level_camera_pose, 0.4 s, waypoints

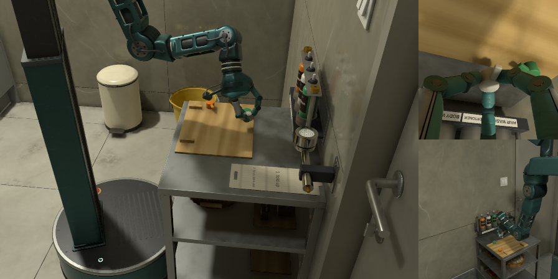R 126 710 1075, 37 93 5, 29 -17 94, 21, tips 0 -18 151, 17 10 151, -16 9 151. Base. Camera 773, 1 60 80, 100 -1 0
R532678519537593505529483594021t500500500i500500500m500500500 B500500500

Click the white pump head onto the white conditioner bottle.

R549640518545589495517497598007t500519490i476485484m523486484
